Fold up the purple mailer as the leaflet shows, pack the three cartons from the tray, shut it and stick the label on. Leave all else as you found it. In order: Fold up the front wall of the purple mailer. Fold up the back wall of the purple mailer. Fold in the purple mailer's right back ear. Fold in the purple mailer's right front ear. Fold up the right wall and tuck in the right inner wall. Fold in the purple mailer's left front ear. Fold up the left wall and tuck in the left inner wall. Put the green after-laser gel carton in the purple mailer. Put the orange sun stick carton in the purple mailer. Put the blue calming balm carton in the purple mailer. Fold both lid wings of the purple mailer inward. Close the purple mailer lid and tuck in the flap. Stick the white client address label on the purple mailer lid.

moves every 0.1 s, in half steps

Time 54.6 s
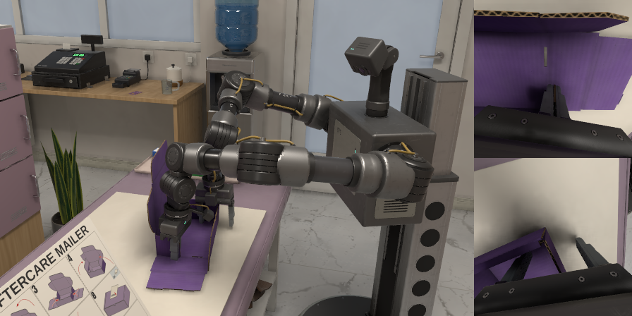C521 R489683582505600506597496475086e502588630 L462684533493600501474500404003e517599499

R516500559 L517500561e495482538
R512500550 L513500548
R511502538 L510502536
R507510519 L506510520
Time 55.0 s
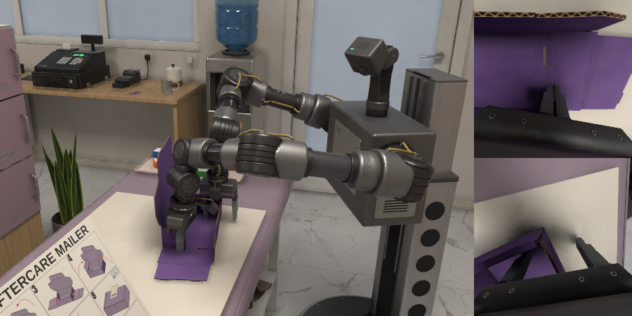C521 R491683591505600506597496475086e501587640 L464684542493600502474500404003e516597505

R506518505 L505516509501498498500
R505522498 L502520501
R505524498 L502526501
R505526498 L502528501
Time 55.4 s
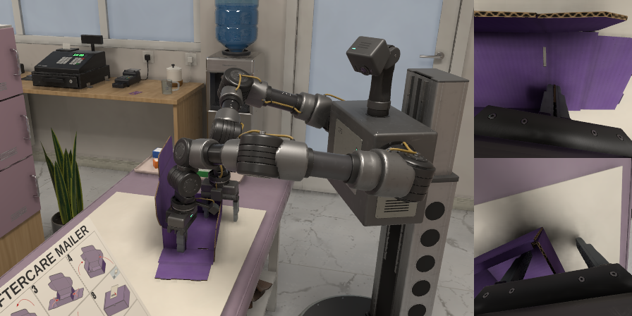C521 R491684591503600506597499475087e501588641 L465684543493600502474500403003e516598506

L502528501499498497500
hold
hold
hold
hold
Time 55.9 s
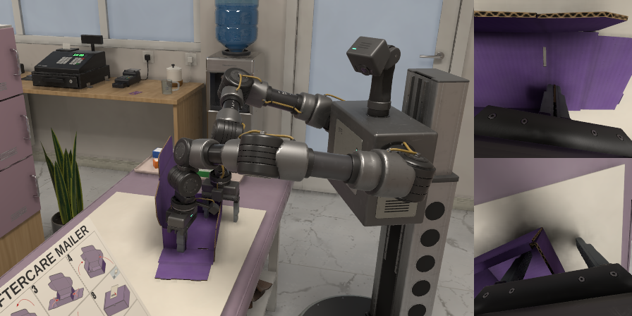C521 R491684591501600506597501475087e501588640 L465684543493600502474500403003e516598506

hold
R496522505499494488500
R486522511499488488500
R479522517501486489500
R470522521502486492500
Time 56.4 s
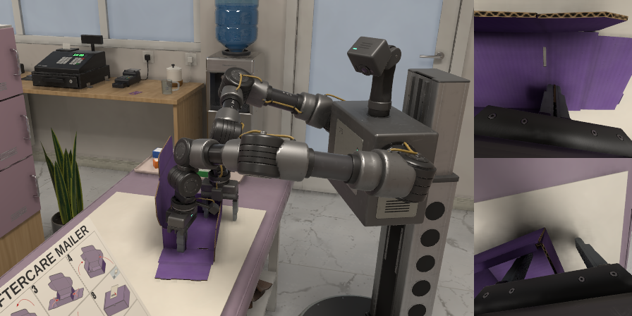C521 R491684592502600506598499481084e501588641 L465684543493600502474500403003e516599506

R464524525501486494500
R458524527501486494500 L502526501501496498510
R458526527503488495500 L499518506501488507508
R461526526503490495500 L494508513502478519518
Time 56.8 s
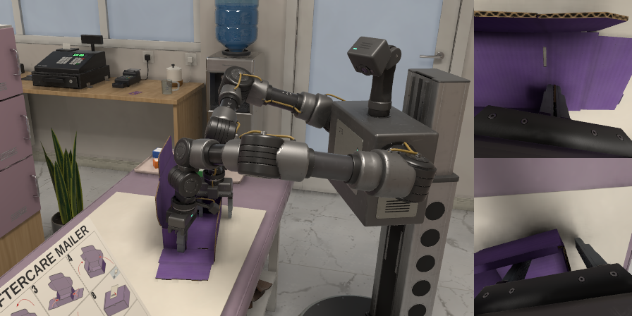C521 R486684595502600505600498492085e501587644 L465684543492600502477500403009e516599506

R473524520 L490498517504472529500
L485490517504474529519
R488524512504502495500 L490488515503496517500
L501492512499522506513
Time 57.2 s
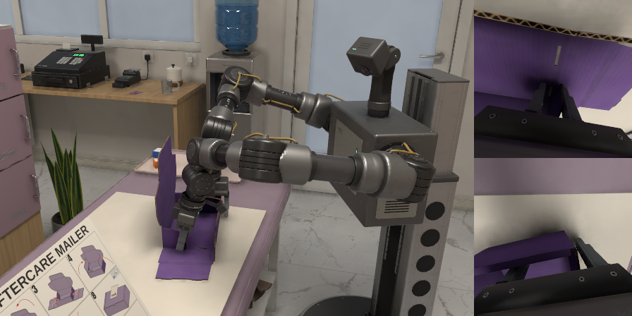C521 R484684596502600505600498496084e501587645 L464682546475597502490499400029e517598500

R490524511 L506498510497536501500
L509500509496540498509e506486487
L511500510497540496500e505482494
L511500510497540496506
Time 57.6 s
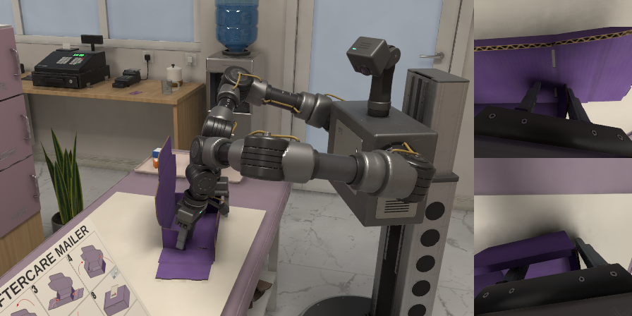C521 R484684596502600505600498496084e501587644 L466681548476597506465497406048e518596498

L508502506496542498500
L508502502499540497505
L508504497499540497500
L509504495499540497506
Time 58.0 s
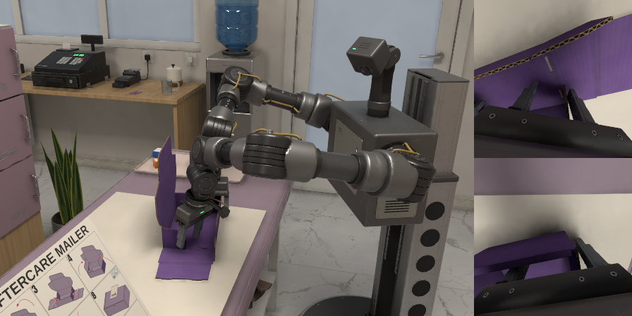C521 R484684596502600505600498496084e501587644 L469680548479597511441497419060e519594495

L509504495499542497500
L508504497499540497505
L508504497499540497500
L508504497499540497500
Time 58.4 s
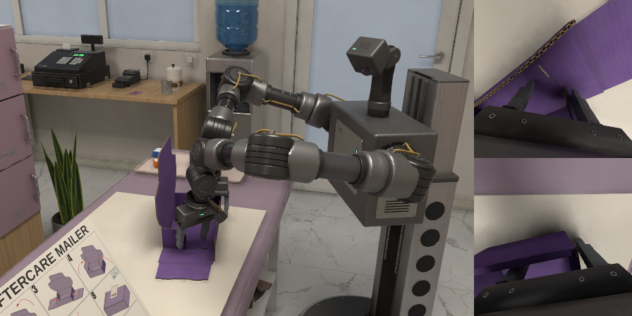C521 R484684596502600505600498496084e501587644 L471680547484598515421497439071e520593492

L503504493501540498500e506488492
L499506488502540501500
L495506487502540501500
L495506487502540501500
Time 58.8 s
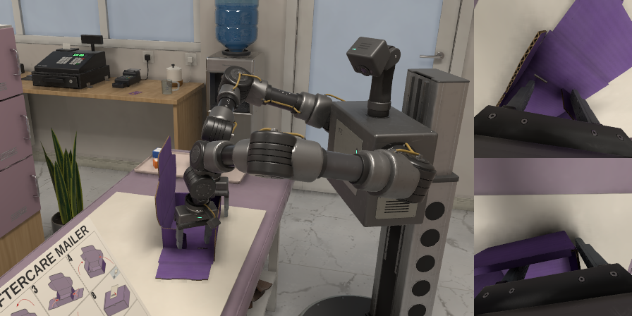C521 R484684596502600505600498496084e501587644 L472681545489597520407497463071e521592490

L497506488504540502500
L498506486503540504500
L496508485503540504500
L496506489502538501500
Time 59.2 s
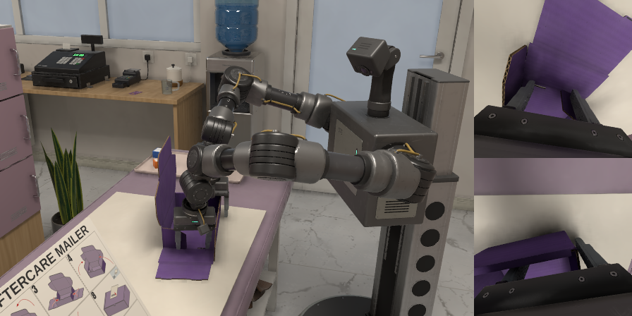C521 R483684596502600505600498496084e501587644 L473681542493597524401495490071e522592487

L498506504502530501500
L500504522502520501508
L498506541501510503500
L491506551501504503525
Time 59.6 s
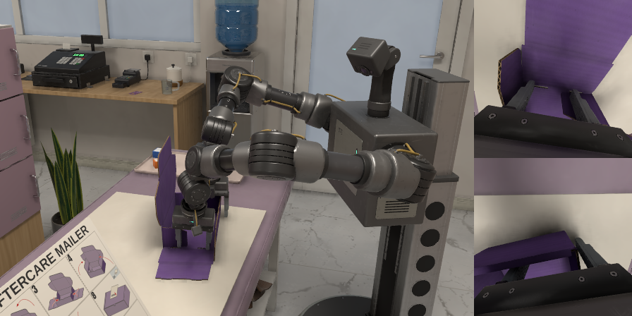C521 R483684596502600505600498496084e501587644 L473681545495596526400494505071e521592489

L478508551500500504500
L468508544500500504500
L473508529
hold
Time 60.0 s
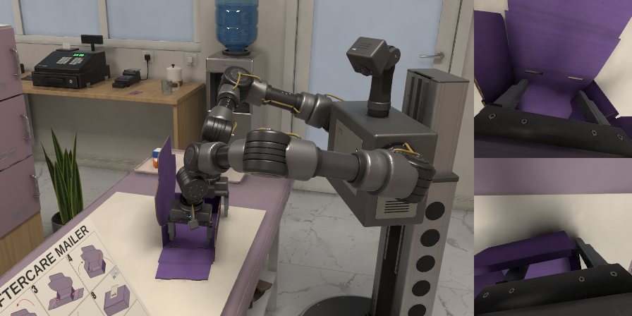C521 R483684596502600505600499496084e501587644 L469682554493596526401491506096e519593496

hold
hold
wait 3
L493504501
hold
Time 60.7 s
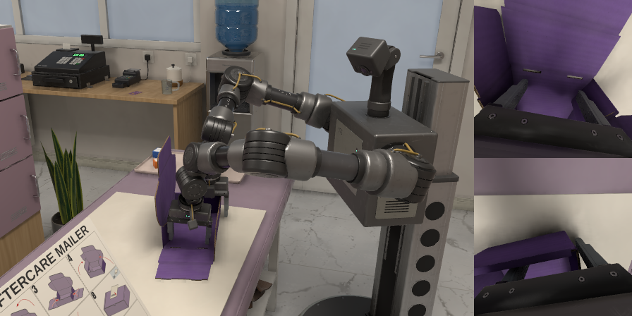C521 R483684596502600505600499496084e501587644 L469682554493596526401491506095e518594497

hold
hold
hold
L496500498500500500478e502490501
L502478492
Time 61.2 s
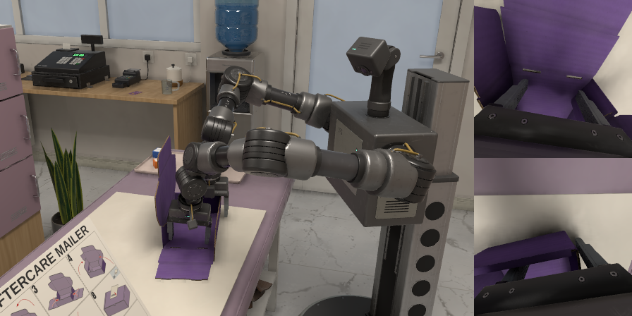C521 R483684596502600505600499496084e501587644 L469681553492596526401491506087e519593497

L507450481500500500469
L511430472499500493500
L516424466498500486485
L536436457499500484500
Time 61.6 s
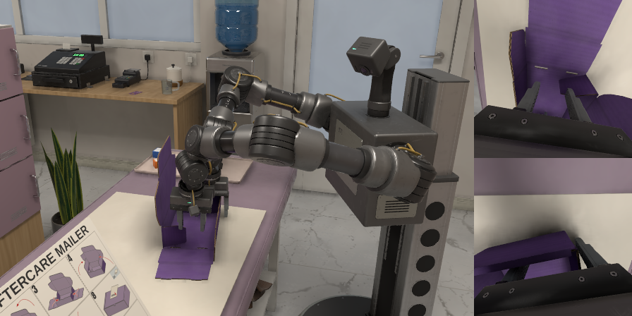C521 R483684596502600505600499496084e501587644 L472668548497597526400495506051e522584493

L562456450499500488487
L586478445e548468417
L597492444500500496487e554476410
L603498447
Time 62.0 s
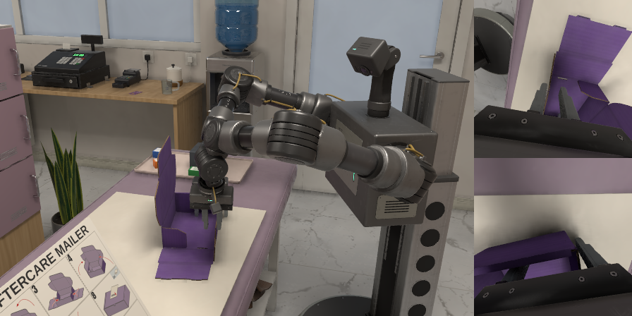C521 R483684596502600505600499496085e501587644 L490663537500597526400499505025e531578479

L597500451
L563502466
L525502485
hold
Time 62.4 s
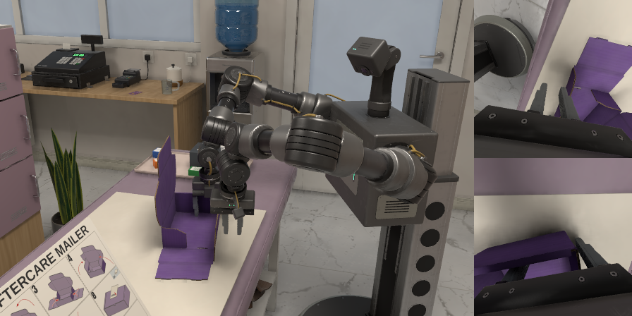C521 R483684596502600505600499496084e501587644 L501662531500597526400499505025e539577467

hold
hold
hold
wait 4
L494536504
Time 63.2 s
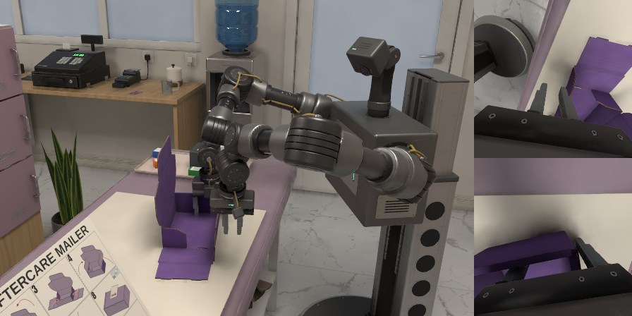C521 R483684596502600505600499496085e501587644 L501662531501597526400499506025e538577467

L493568506
L493590506501498498500
L491584505501496498505e476548504
L479566501e478538509
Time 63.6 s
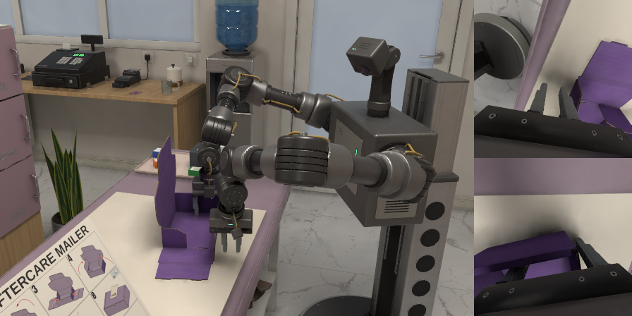C521 R483684596501600505600499496085e501587644 L500678532501597526400500504028e534586468

L464542501500498500528e482522516
L458522500
L459510503500500500504
L454504513
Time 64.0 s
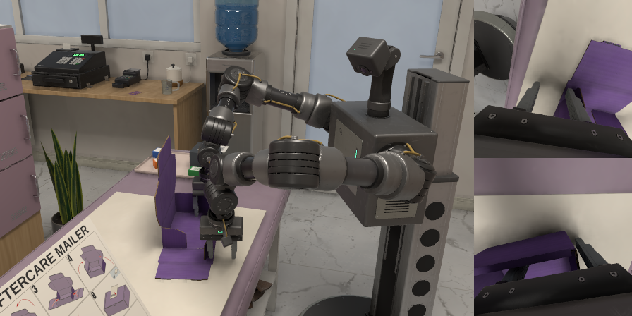C521 R483684596501600505600499496085e501587644 L493682532501596526400500504047e530589471

L450502527500500500508
L459502545
L472502555500500500514
L482504562
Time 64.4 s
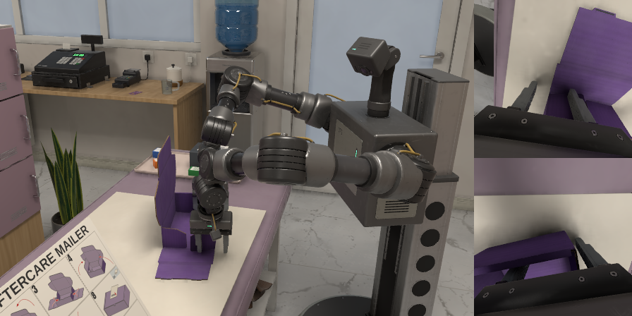C521 R483684596501600505600499496085e501587644 L487682541501597526400500504061e526590479

L484504561500500500477
L493504557
L500502551500500500460
L504502537500500500463
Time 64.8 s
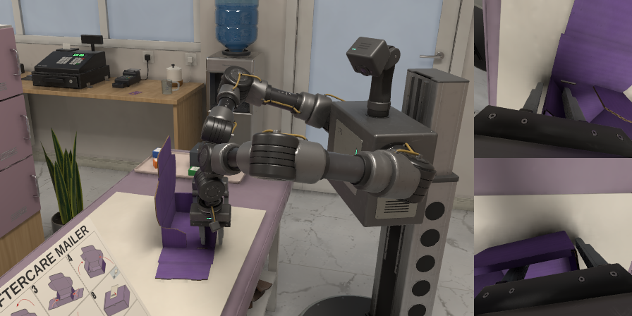C521 R483684596501600505600499496085e501587644 L486682551501597526400500504032e522591487

L505502527e495492520
L500504513e498494510
L497500505501500498513
L491484496
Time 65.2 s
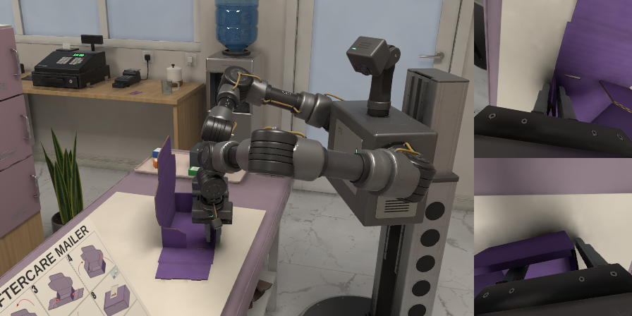C521 R483684596502600505600499496085e501587644 L487681553501597526400500504025e521591489

L485464489500500500522
L482448482
L485442480498500499508
L486438478
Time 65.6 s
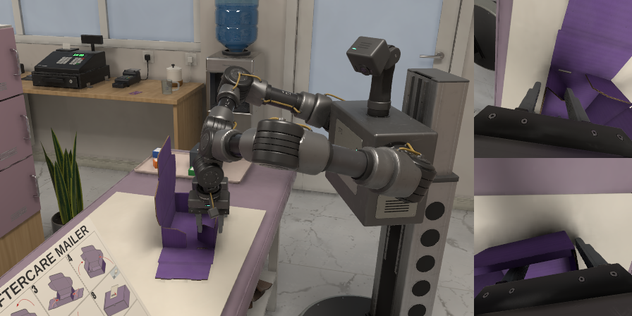C521 R483684596501600505600499496085e501587644 L485671550501597526400500503047e524585488

L484440473499502497495
L476460444494502499500
L463482414487504500489e515470496
L458498398482504500500e512474503
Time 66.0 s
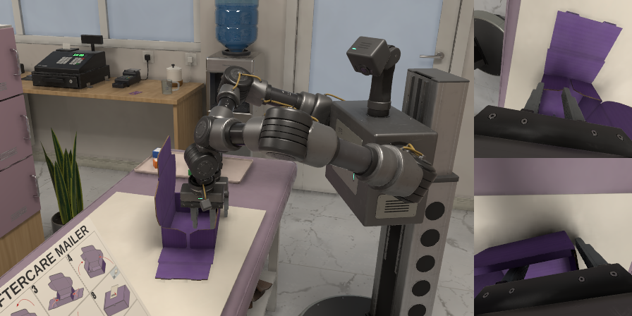C521 R483684596501600505600499496085e501587644 L480663537501598520400500506036e527578486

L456500397480506500494
L457500395480506500500
L457500395479504501495e496504505
L456510397479504501500e492516503
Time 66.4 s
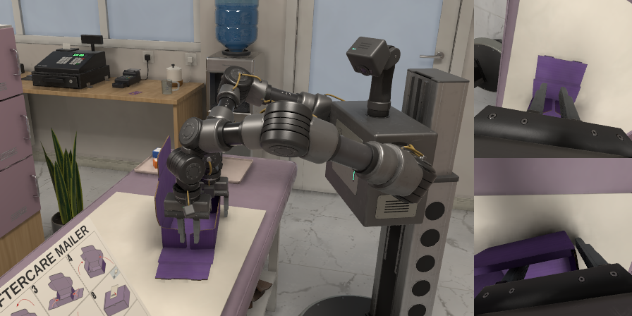C521 R483684596501600505600499496085e501587644 L472662517501600508400500509025e528576487

L459528405482504500500e484532501
L470562433487504500500e479548497
L483584465
L492568489
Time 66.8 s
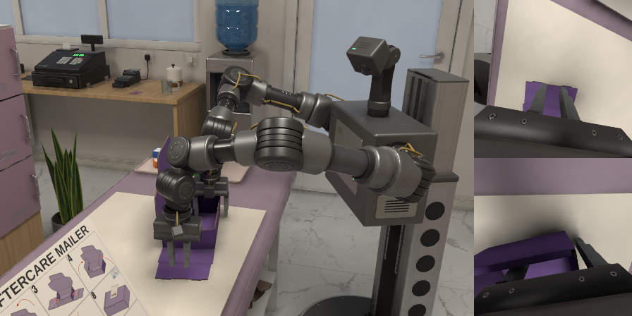C521 R483684596501600505600499496085e501587644 L468673505501600501401500511025e525584486

hold
hold
L496504503498500499500
hold
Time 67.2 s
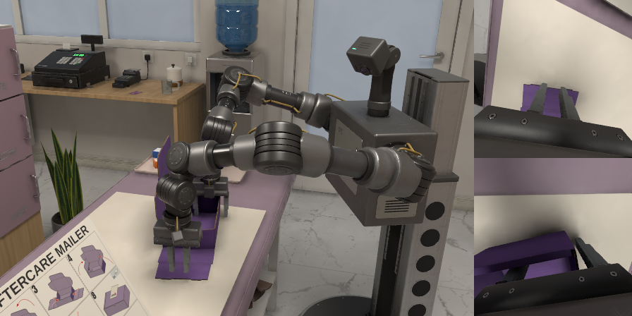C521 R483684596501600505600499496085e501587644 L468675505500600500401500511025e524586486

hold
hold
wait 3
L496534503500498500500
L497562505e489548490
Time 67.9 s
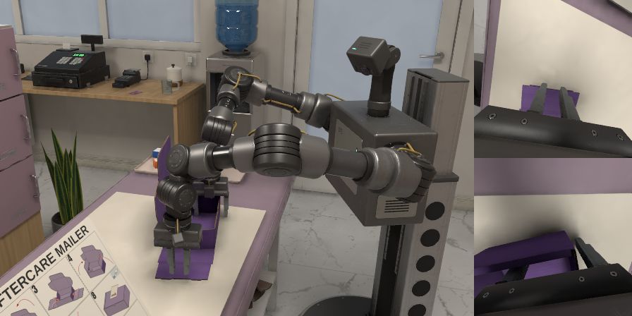C521 R483684596501600505600499496085e501587644 L468678505500600500401500510025e523587486

L497562507e488550492
L494538508
L496516514
L498508519
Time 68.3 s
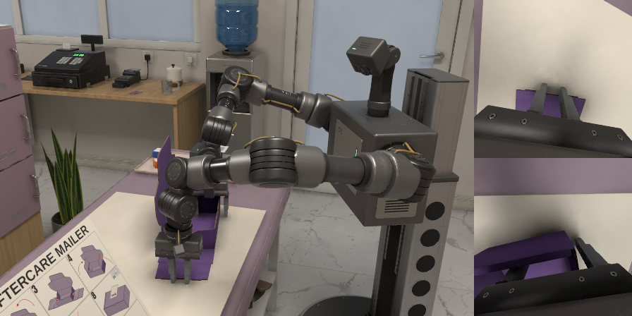C521 R483684596501600505600499496085e501587644 L468685507500600500400500510025e522594485

L498504514
L496502514501500503500
L496500514502502514500
L496498514503502530500
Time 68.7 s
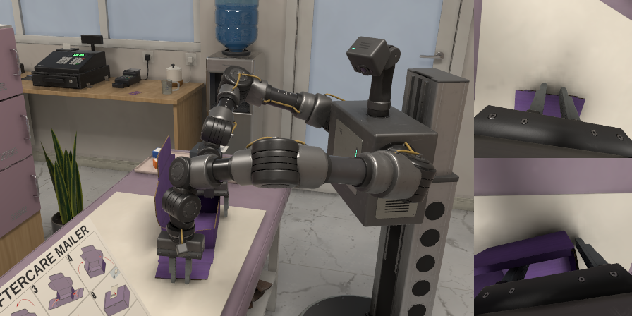C521 R483684596501600505600499496085e501587644 L468685507493600499401494509025e523594484

R496524509 L496494514503502539500
L496494514505502540500
L497496516505496527500
L499500517507490512500
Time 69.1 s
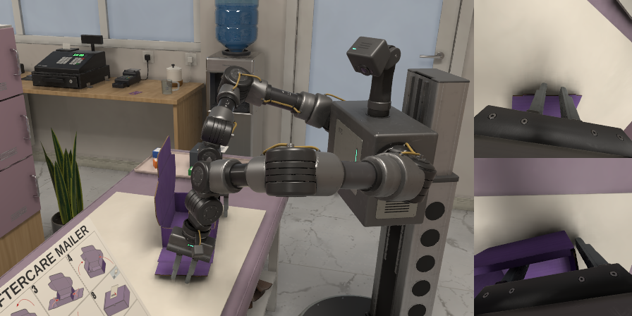C521 R483684596501600505600499495085e501587644 L468683507470596499405471506025e529593471

L498502514508486502500
R497522507 L499502511512486497500
L499496511523490498500
L498488513535496497500
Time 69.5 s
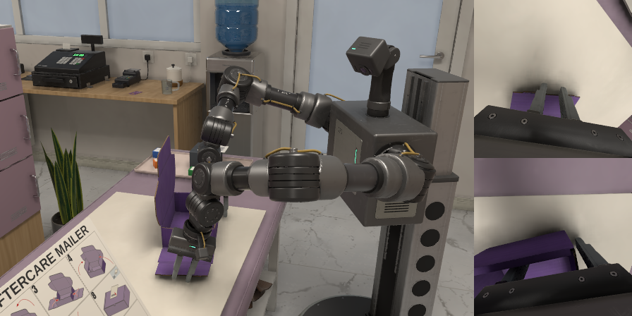C521 R483684596501600505600499495085e501587644 L468683507471595506404471495025e531595468

L497478516541500497500e536512446
L496470518544500496500e537512449
L496466522545500495500e531516457
L496464527544502492500e524516467
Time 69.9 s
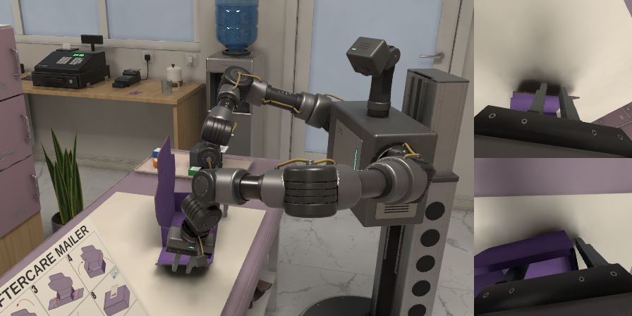C521 R483684596501600505600499495085e501587644 L468676510473591532404476488025e537597458

L497466534539506488500
L496470540534512485500
L497494543527514486500
L497520543519514487500
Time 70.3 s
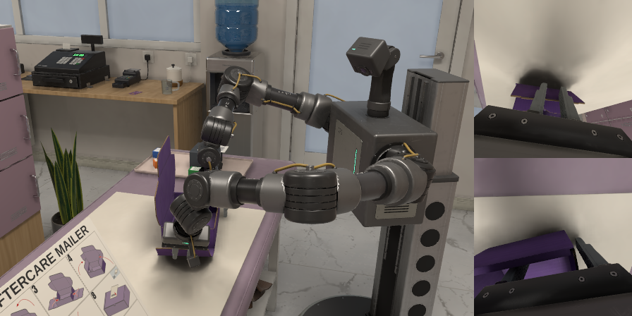C521 R483684596501600505600499495085e501587644 L468672517484584552401487491025e537599457

L498544541513512491500
L495552542508512493500
L496534545499508497500
L495502542489504499500
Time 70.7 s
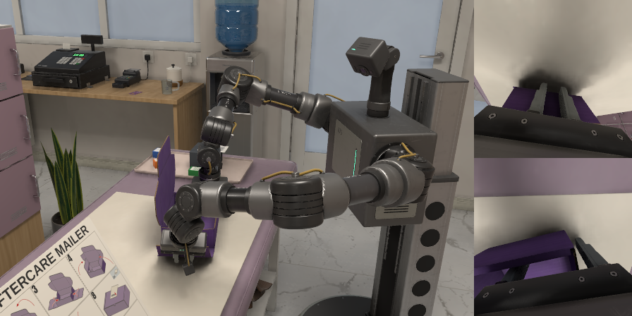C521 R483684596501600506600499495085e501587644 L468679524491583555400491497025e532605462

L498478541478502500500
L500468542469502501516
L507470545465500503500
L518478546464498505539
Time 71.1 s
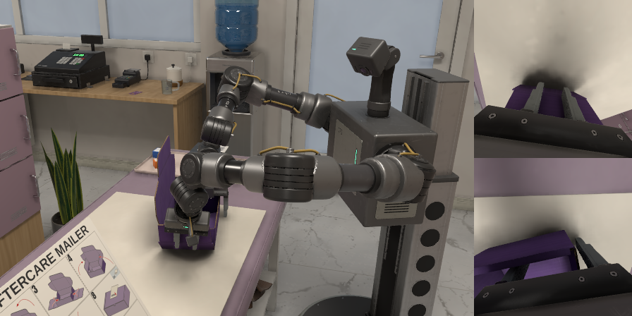C521 R483684596501600506600499495085e501587644 L470673532489592537401489499044e528596471

L524484538466496511500
L527486531469496514536
L531488528472496518500e497454534
L533490529474498518532
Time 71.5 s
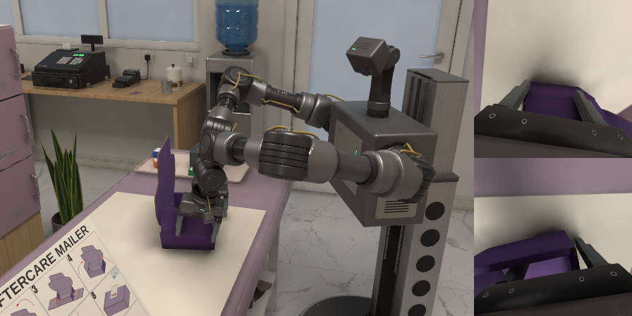C521 R483684596501600505600499495085e501587644 L476669538479596518402478500094e527587479

L535488530474498521500
L534490527475498519500
L520494518485500513500
L506500507493500506500
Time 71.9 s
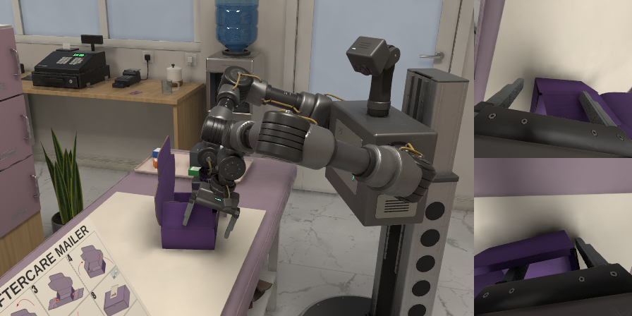C521 R483684596501600505600499495085e501587644 L482667542468594505405467502110e526580487

hold
hold
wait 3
L498502504
hold
